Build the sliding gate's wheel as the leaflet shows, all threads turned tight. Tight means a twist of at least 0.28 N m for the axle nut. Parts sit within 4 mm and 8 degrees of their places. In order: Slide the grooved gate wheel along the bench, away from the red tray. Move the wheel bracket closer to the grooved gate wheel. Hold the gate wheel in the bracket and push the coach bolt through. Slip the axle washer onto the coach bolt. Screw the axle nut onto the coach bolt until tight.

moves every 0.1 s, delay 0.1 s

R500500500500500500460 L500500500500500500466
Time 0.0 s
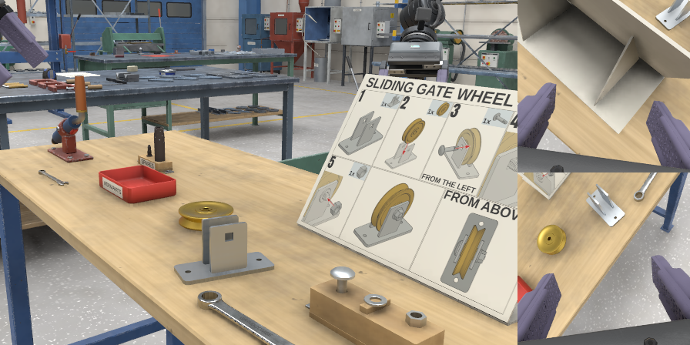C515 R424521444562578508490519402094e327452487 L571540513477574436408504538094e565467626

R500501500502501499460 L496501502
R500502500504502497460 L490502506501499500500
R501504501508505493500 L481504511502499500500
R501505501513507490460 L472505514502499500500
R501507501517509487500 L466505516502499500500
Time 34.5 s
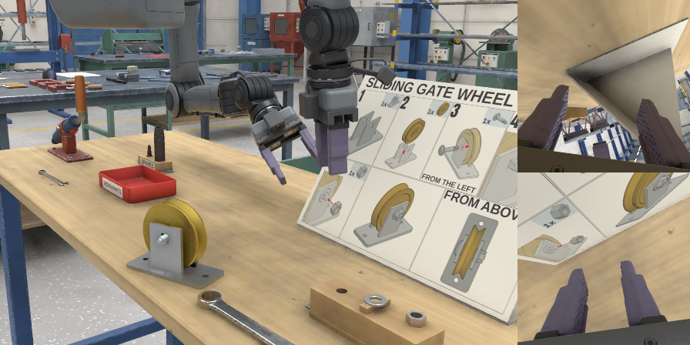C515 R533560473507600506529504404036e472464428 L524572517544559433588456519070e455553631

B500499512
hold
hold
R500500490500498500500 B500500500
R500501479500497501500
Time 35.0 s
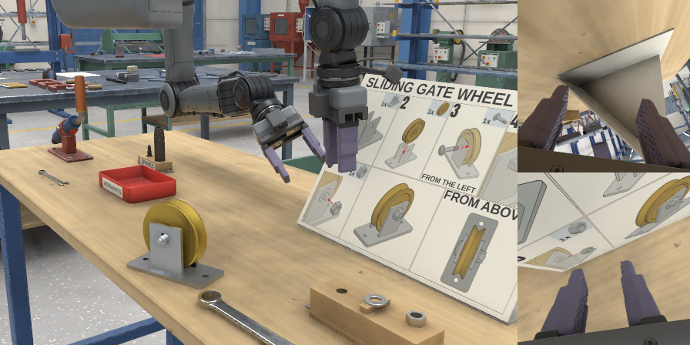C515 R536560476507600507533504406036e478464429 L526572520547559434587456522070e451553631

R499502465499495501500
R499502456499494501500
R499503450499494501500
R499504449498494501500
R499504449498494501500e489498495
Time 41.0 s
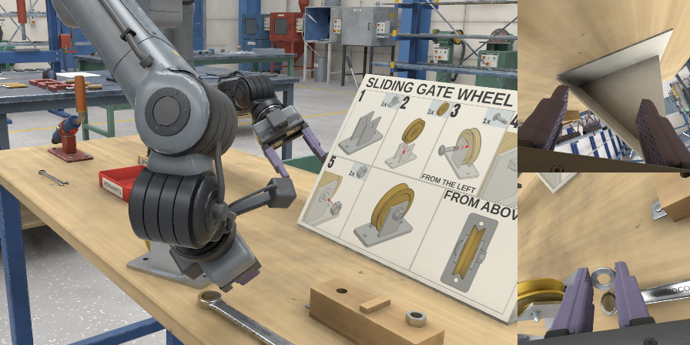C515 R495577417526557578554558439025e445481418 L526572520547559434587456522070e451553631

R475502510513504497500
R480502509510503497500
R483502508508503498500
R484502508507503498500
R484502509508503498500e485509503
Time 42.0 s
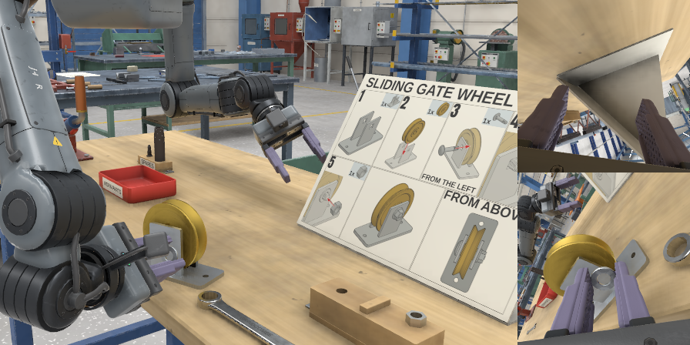C515 R472578429544517588554573458025e426493420 L526572520547559434587456522070e451553631

R483500517512507495500
R491499510507504497500
R497499503503501498500
hold
hold
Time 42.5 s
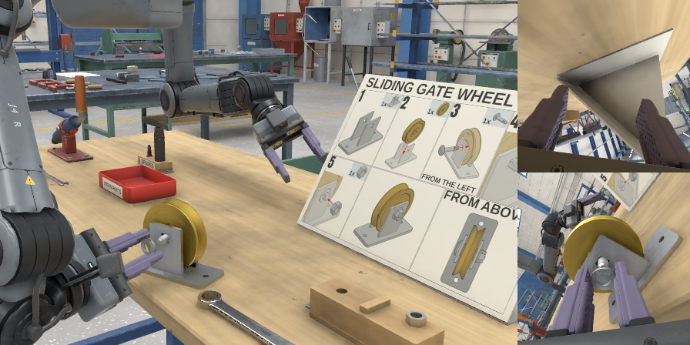C515 R466578435553500585556576466025e421501424 L526572520547559434587456522070e451553631

hold
R502500502
R504499504500499501500
R505498506
R506498508500499500500
R506499509500499500500
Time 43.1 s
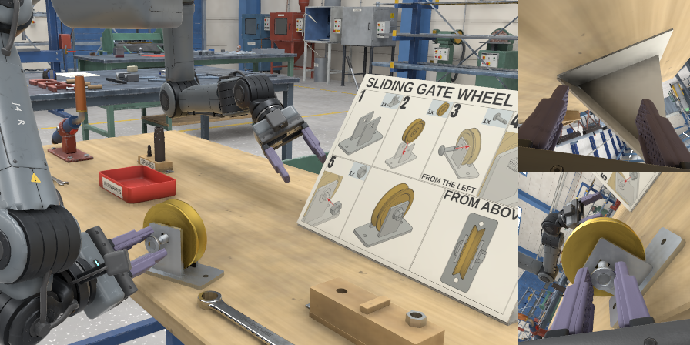C515 R467578437552500586556576466025e421501423 L526572520547559434587455522070e451553631

R506500509
R504500508
R503500505500500500511
hold
hold
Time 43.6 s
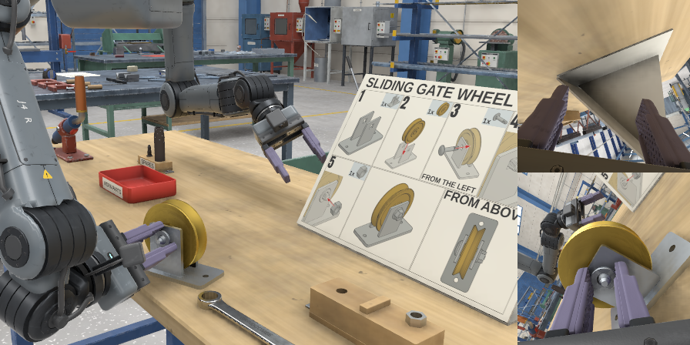C515 R470578441551500586556576467025e420501424 L526572520547559434587456522070e451553631

R500500500
hold
hold
hold
hold
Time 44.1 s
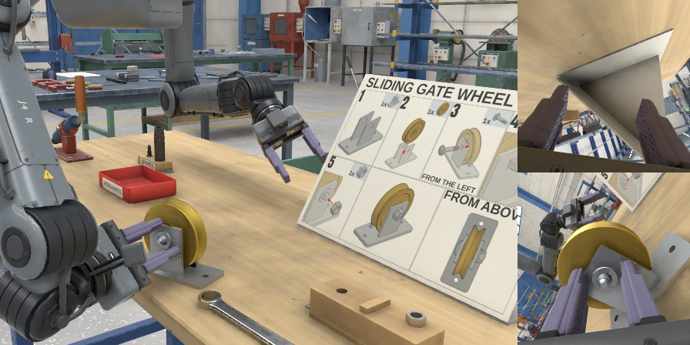C515 R470578441551500586556576467036e420501424 L526572520547559434587456522070e451553631

hold
hold
hold
R497500492
R495500483498499501500
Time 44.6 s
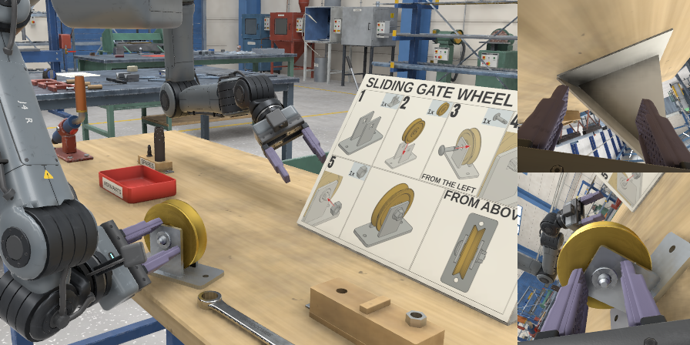C515 R470578441551500586556576467036e420501424 L526572520547559434587456522070e451553631

R501500474492498502500
R512500469486496503500
R523499469482494504500
R531498472481493505500
R529498478484495504500
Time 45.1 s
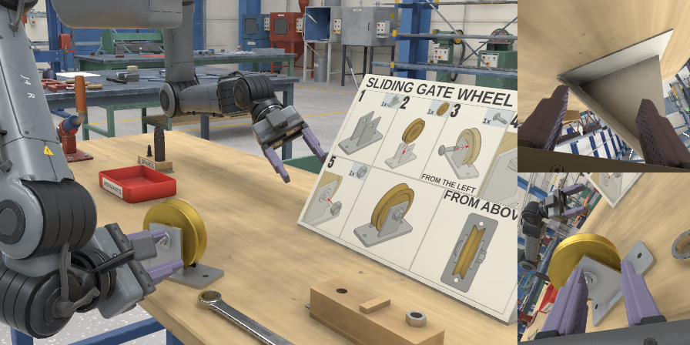C515 R474578428545519587555571456036e425494420 L526572520547559434587456522070e451553631

R523499484488497503496
R519500489490497502500
R517499491492498502500
R516498491493498502500
R516498491492498502500
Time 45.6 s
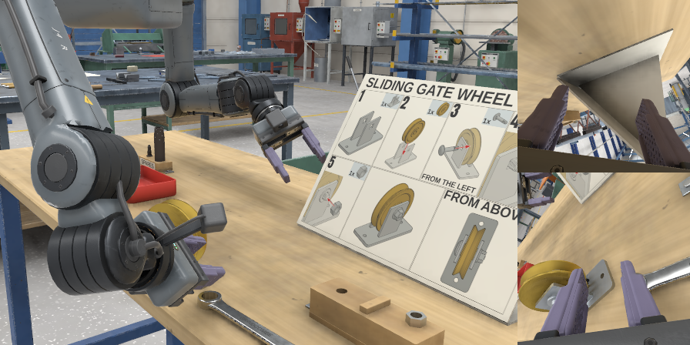C515 R487577420537541583555562445036e432485418 L526572520547559434587455522070e451553631

R519498490491498502500
R522498489490497502500
R530497487487496503500e529496500
R538496483483495505500
R544495481481494506500
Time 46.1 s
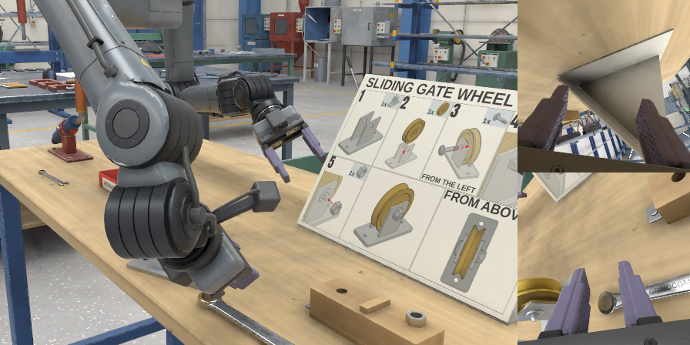C515 R501576413530560574556551435032e446481418 L526573520547559434587456522070e451553631

R547494479479494505500
R548496479477494506500
R548497479476494507500
R547498479474494507500
R545499479473494508500
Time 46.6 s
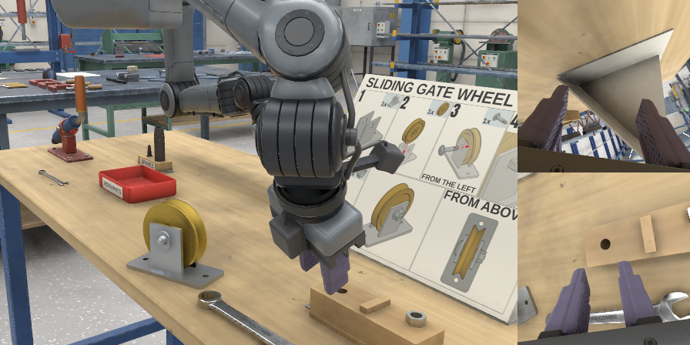C515 R524573402516586548559531426032e466476423 L526572520547559434587455522070e451553631

R539500481474494508500e547504528
R533502484476494507500e540508528
R522504488481495506500e529506522
R513503492488497504500
R506503495493499502500
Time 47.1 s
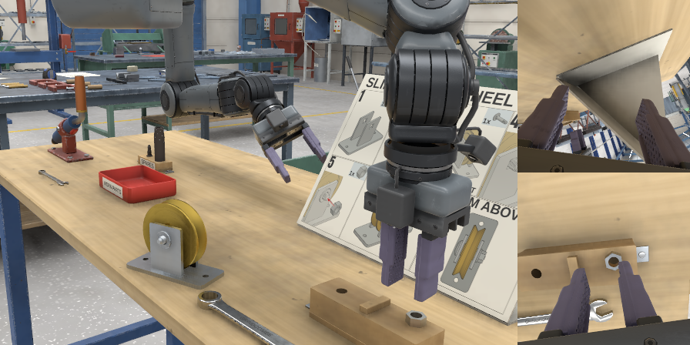C515 R544573393502600506566504425032e489477437 L526572520547559434587455522070e451553631

hold
hold
hold
R500504501
R500509501
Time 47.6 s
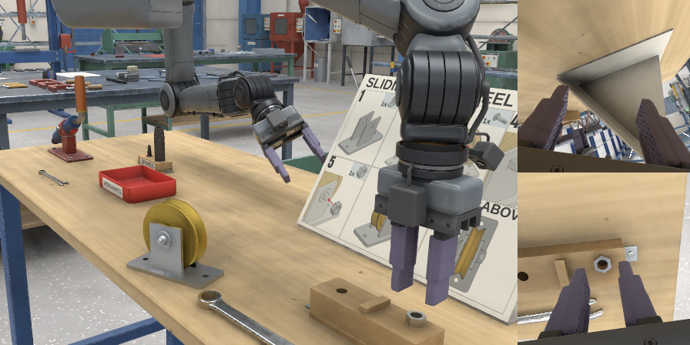C515 R545574392500600500566500425032e491478439 L526572520547559434587456522070e451553631

R500514501
R501517501
R501515502
R500511501
hold
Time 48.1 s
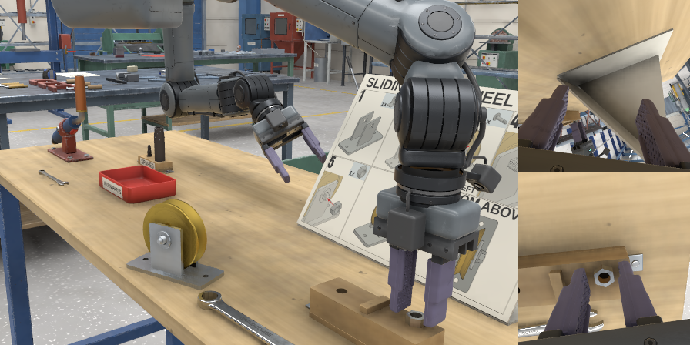C515 R546581392500600500566500425032e492483442 L526572520547559434587456522070e451553631

hold
R501500500501500500468
hold
hold
hold
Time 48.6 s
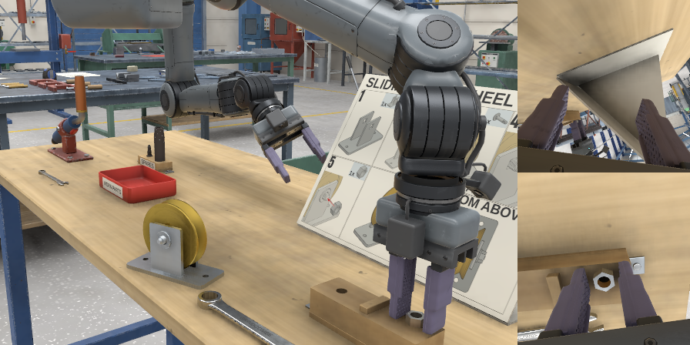C515 R546582392500600501566501425032e493485443 L526572520547559434587455522070e451553631

hold
hold
hold
hold
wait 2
R499493500501500499500
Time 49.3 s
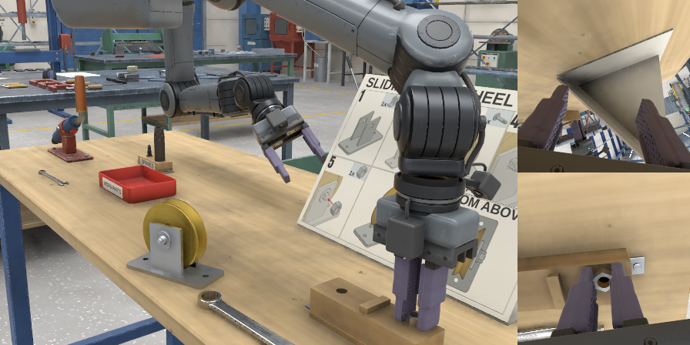C515 R545582392500600501566501425018e493485443 L526572520547559434587456522070e451553631

R496487501503500497500
R491485504508500494500
R484488509514499491500
R476492514520498488500
R469496518523498485500
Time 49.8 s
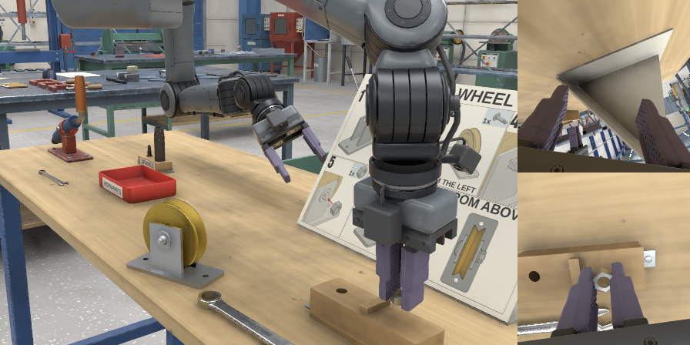C515 R540576395510598517567505426018e482477432 L526572520547559434587456522070e451553631

R461499521525498484500
R455500523526498483500
R452501523525499484500
R452502522523499485500
R455503521520499487500
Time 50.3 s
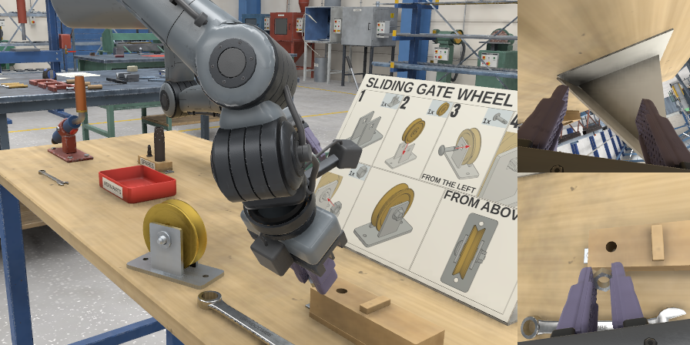C515 R517576406535574558573518434018e451479418 L526572520547559434587456522070e451553631

R459503519517499489500
R466503515513500491500
R473502512510500493500
R478501510508500495500
R482502509507500496500
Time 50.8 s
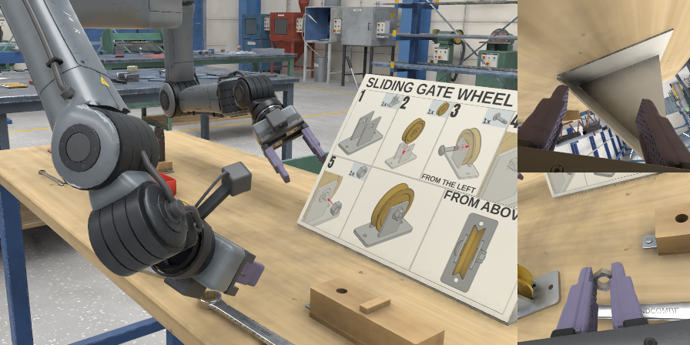C515 R498577415544549575577522440018e433482417 L526572520547559434587456522070e451553631

R483502508506500496500
R483502509506499495500
R482502510507499495500
R481503511507500495500
R476503513508500494500
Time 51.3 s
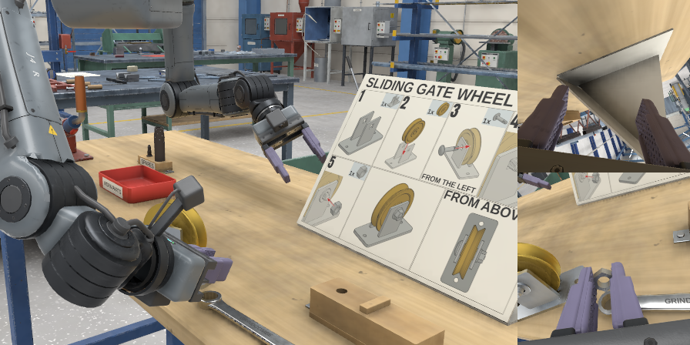C515 R489578419547536580579522443018e427488419 L526572520547559434587456522070e451553631

R472503517510500493500
R467503522512500492500
R463501528515500489500
R466500527514500490500
R475499522510500492500
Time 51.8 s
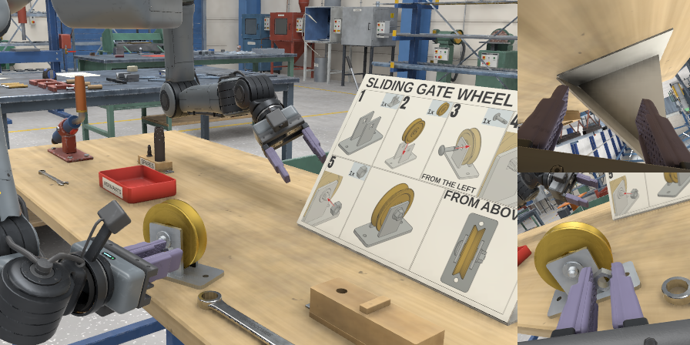C515 R471579431551510586583522448018e413503426 L526572520547559434587456522070e451553631

R487498513506500495500
hold
R500500500
hold
R500500500
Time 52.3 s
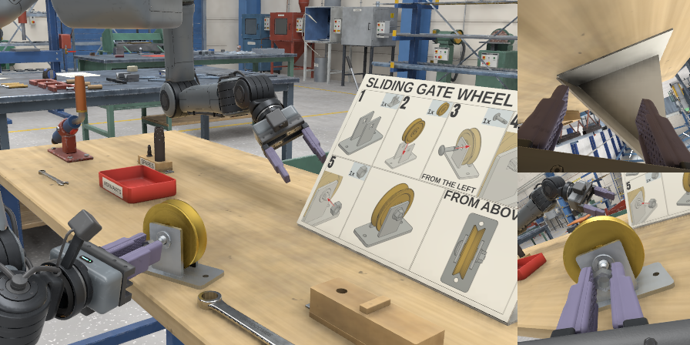C515 R466578435551500586584521450018e407508431 L526572520547559434587456522070e451553631

Re500505503
R501500500500500499500e500511507
Re500515509
R500500501e500517511
Re501519513
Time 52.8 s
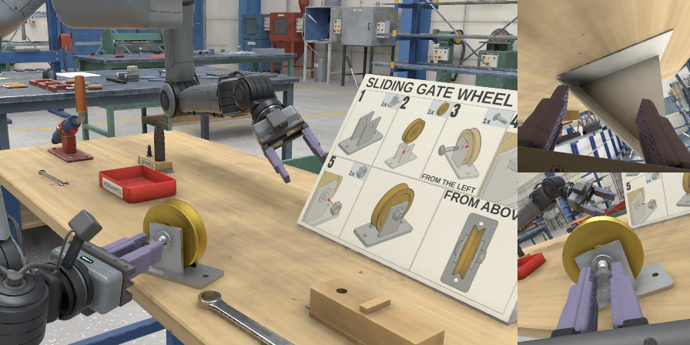C515 R466578435551500586584520450018e407512433 L526573520547559434587456522070e451553631

Re502519514
R501500501e502515511
R501499502e501509507
R502499503
R504499505501500500500
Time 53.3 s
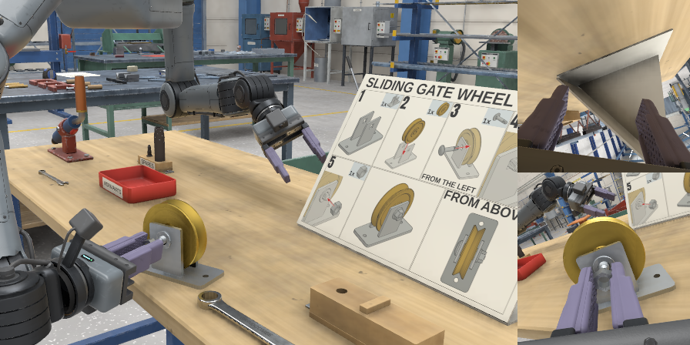C515 R466578436551500586584520450018e407520439 L526572520547559434587455522070e451553631

R505498507
R504499507
R503500505
R502500504
R502500503505500508500
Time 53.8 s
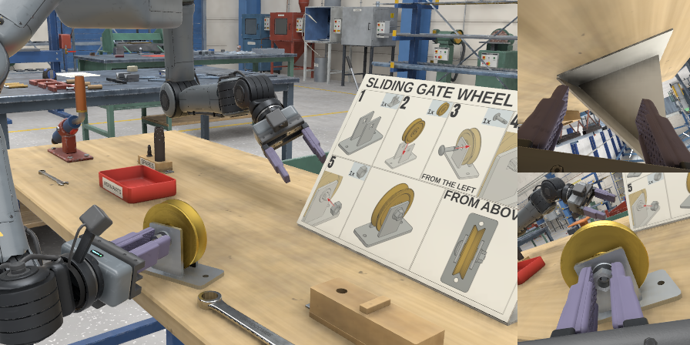C515 R468578439551499586584521450018e407520439 L526572520547559434587456522070e451553631

R501500502513500521500
R501500501521500533500
R501500501526500541500
R501500501528499545500
R501500501529499546500
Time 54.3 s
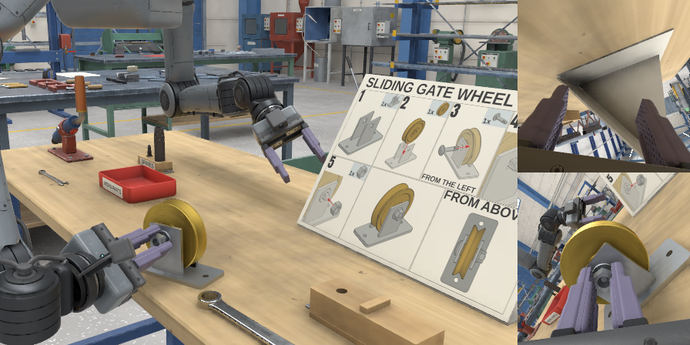C515 R468578439552499586556575466018e407514435 L526572520547559434587456522070e451553631

R501500501529500546500
R501500501528500546500
R501501501528499546500
R501501501529499545500
R500501501528500546500
